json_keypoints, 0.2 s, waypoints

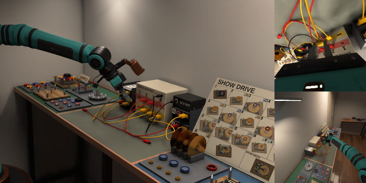R 419 -667 125, 44 -37 -82, 64 77 0, 22. Camera -761 -1619 576, 77 58 -27, 61 -79 3
{"arm": {"points": [366.1, -622.8, 223.7, 405.3, -683.0, 125.2, 432.2, -650.4, 125.1]}}

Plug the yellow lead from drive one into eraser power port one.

{"arm": {"points": [387.6, -609.7, 213.6, 443.5, -650.5, 115.0, 453.0, -632.6, 115.0]}}
